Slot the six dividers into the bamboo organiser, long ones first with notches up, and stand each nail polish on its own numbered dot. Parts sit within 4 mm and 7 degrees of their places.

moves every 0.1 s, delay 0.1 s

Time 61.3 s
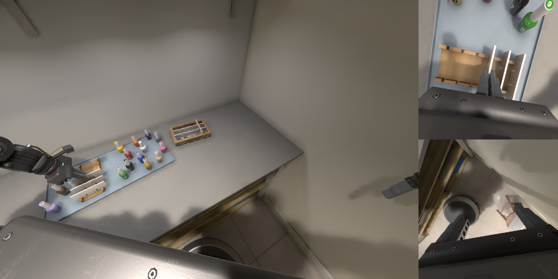C547 R641598283500600500599500484110e652510225 L363640321528594520557500418003e342553250 E510548

L515455510500496500500
L526461518499492500500
L536473527499489500500
L542485532500487500500
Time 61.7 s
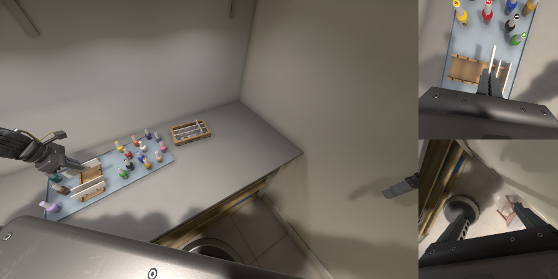C547 R641598283500600500599500484110e652510226 L369623325527594521562501421003e342552251 E510548

L545494534500485500500
L545499532500485499500
L545500532501484499500
L545501532501484500500
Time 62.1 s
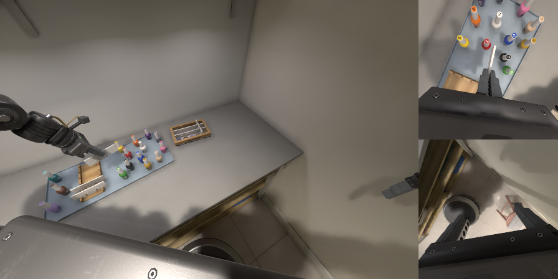C547 R641598283500600500599500484110e652510225 L387619339522594526576500435003e345549267 E510548

L544500533500484500500e521491551
L544500533500483500500e526489554
L544499533500483500500
L545501532500483500500
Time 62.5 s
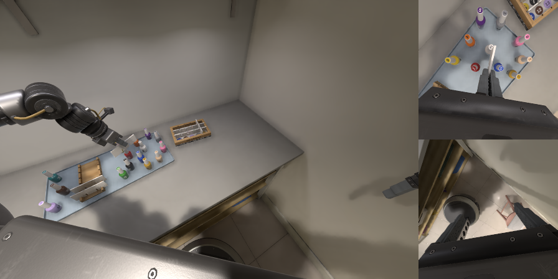C547 R641597283500600500599500484110e651510225 L405619352515594530589500455003e353545288 E510548

L545501532501483500500
L544501532501483500500
L544500532500483500500
L544500532500483500500e552493543
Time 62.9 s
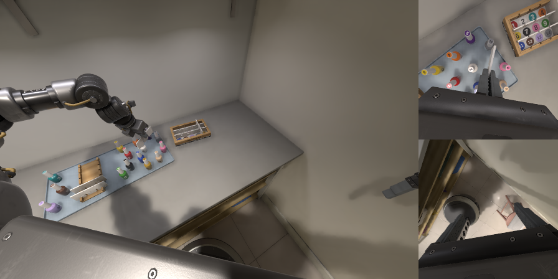C547 R641598283500600500599500484110e651510225 L424620366507594533597500478003e369543310 E510548

L544500532500483500500e554492538
L544500532501484500500e558488534
L544500532501484500500e561490530
L544500532501484500500e563496526
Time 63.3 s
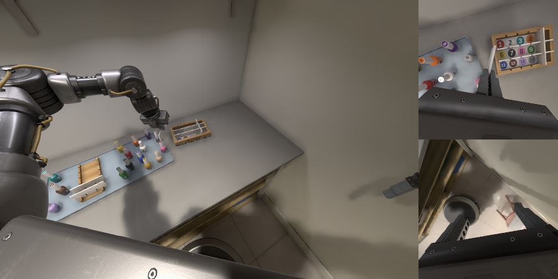C547 R641597283500600500599500484110e651510225 L442620379499594534600500502003e392539326 E510548

L544502532500485500500e566501522
L544504532500485500500e567506517
L542509530501486500500e568512513
L538516527501488500500e564515507
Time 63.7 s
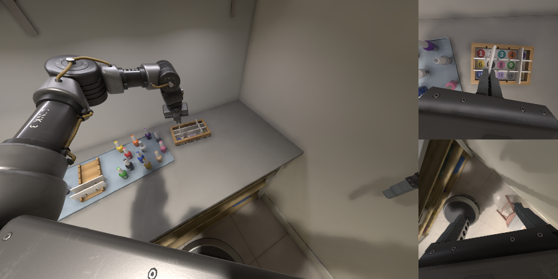C547 R641597283500600500599500484110e651510225 L461621393492594533597500524003e420539336 E510548

L528518521501491500500e552518503
L517516513500494500500e536515500
L508512507
L503507503
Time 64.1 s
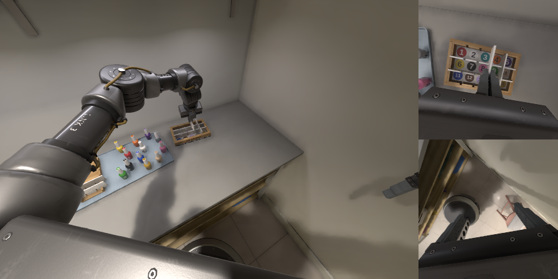C547 R641598283500600500599500484110e651510225 L473627402487594531593500538003e442546338 E510548

L500504501501500500500
L499502500
L499502500
hold
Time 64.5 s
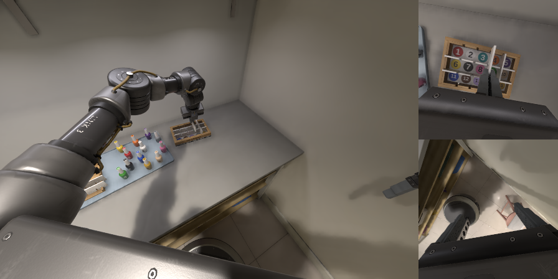C547 R641597283500600500599500484110e651510225 L474630403487594532592500538003e444547338 E510548

hold
hold
L500507499
L501513499
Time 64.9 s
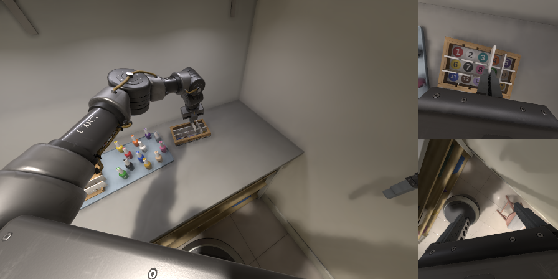C547 R641597283500600500599500484110e651510225 L474630403487594532592500538003e444548338 E510548

L501516499
L501514500
L500513500
L500513500
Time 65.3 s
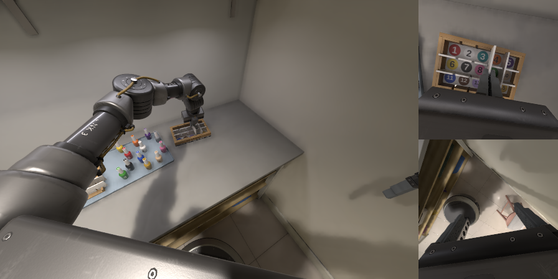C547 R641597283500600500599500484110e651510225 L474636403487594532592500538003e445551338 E510548

L500513500
L500513499
L499510499
L500507500
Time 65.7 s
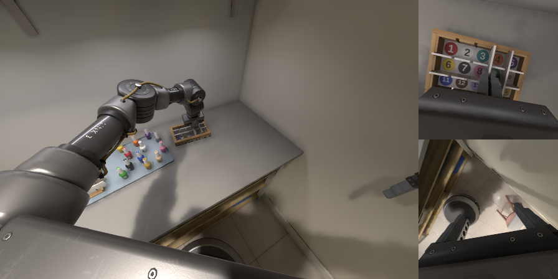C547 R641597283500600500599500484110e651510225 L474642403487594532592500538003e446555338 E510548

hold
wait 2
L500500500
hold
hold
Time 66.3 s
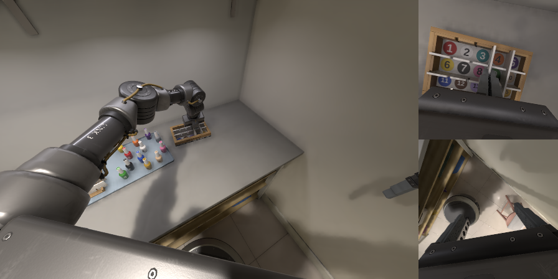C547 R641597283500600500599500484110e651510225 L474643403487594532592500538003e446556338 E510548

hold
L500500500500500500515
hold
hold
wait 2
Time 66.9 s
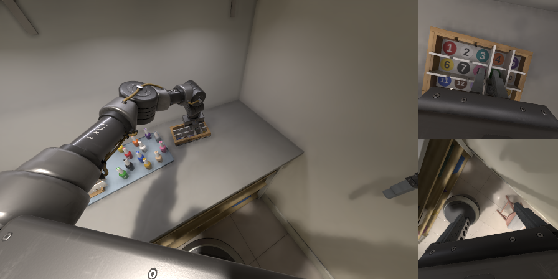C547 R641597283500600500599500484110e651510225 L474643403487594532592500538018e447556337 E510548

L499494500
L499486499
L494476495500502500500
L487470489499504500500
L475473480499508500500
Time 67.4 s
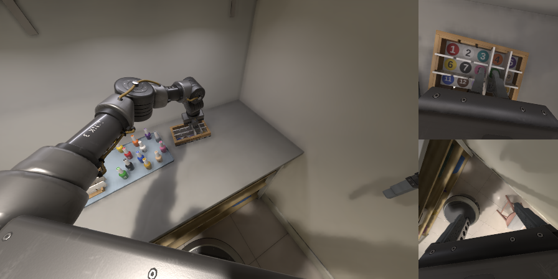C547 R641598283500600500599500484110e651510225 L473638402487594532593500537018e443552338 E510548

L464482471500512500500
L458491465500514500500
L456496464499515500500
L457499464499515500500
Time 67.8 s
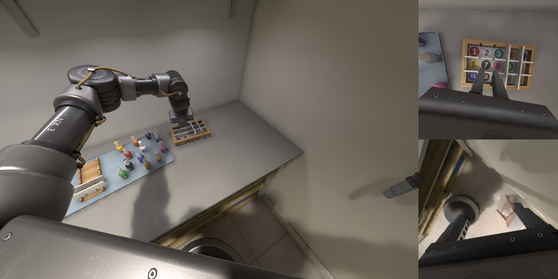C547 R641597283500600500599500484110e651510225 L461629391492594534597500523018e419544336 E510548

L457500464499516500500
L457500464499516500500e439495472
L457501464499516500500
L457500464500516500500
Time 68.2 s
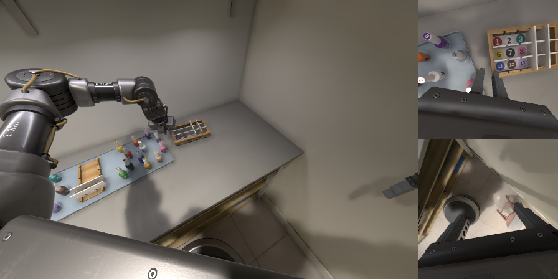C547 R641597283500600500599500484110e651510225 L443628377499594535600500501018e392543327 E510548

L457500464500517500500
L457500464499517500500
L458500464499517499500
L457500464499517500500
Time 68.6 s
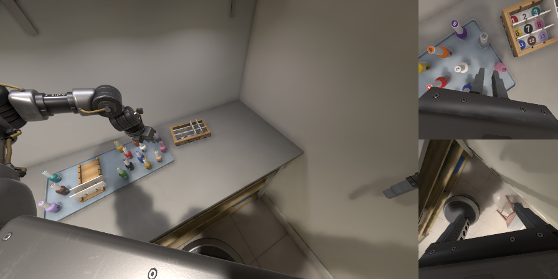C547 R641597283500600500599500484110e651510225 L425628361508594534597501477018e370544310 E510548

L457499464500516500500
L457499464500516500500
L458500464500517500500
L458500465499517500500
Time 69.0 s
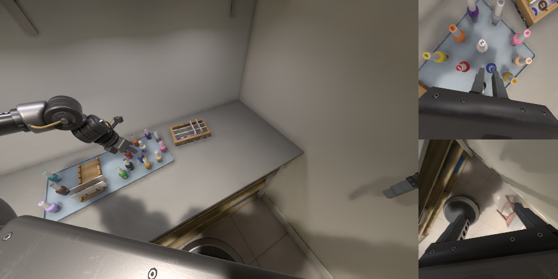C547 R641597283500600500599500484110e651510225 L407628346515594531589500455018e352547286 E510548

L457500465499516500500
L457499464500516500500
L457500463500516500500
L458500464500515500500e494511453
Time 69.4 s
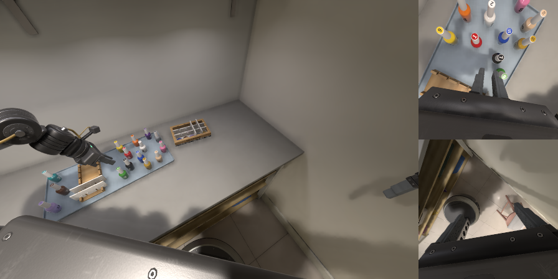C547 R641597283500600500599500484110e651510225 L390628331523594526576500435018e344551261 E510548

L459500466500514500500
L467500473500511500500
L475500479499508501500
L485500488499505501500
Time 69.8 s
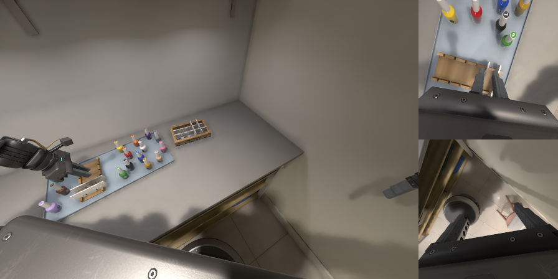C547 R641597283500600500599500484110e652510225 L373628317528594522562500421018e342555243 E510548

L492500494500503500500e499495496
L496501498
L499501499
L500501500
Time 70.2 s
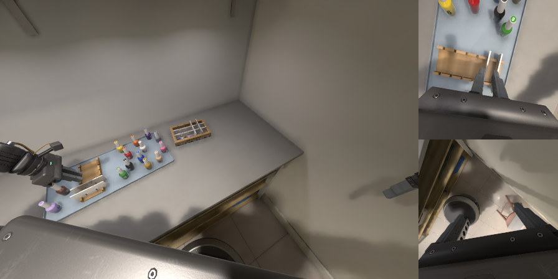C547 R641598283500600500599500484110e651510225 L369628314528594520558500418018e342554240 E510548

hold
L500501500
hold
hold
